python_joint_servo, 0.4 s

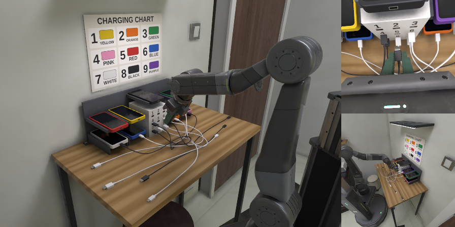R joints 61 12 92 0 46 1, 239 -459 939, 24 -44 -87, -88 -48 0, 15. Torso joints 258. Camera 550 414 1384, -31 -86 -41, -94 34 2
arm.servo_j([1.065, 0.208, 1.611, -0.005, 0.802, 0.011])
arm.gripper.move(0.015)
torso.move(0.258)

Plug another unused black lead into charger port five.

arm.servo_j([1.066, 0.273, 1.582, -0.014, 0.762, 0.022])
arm.gripper.move(0.000)
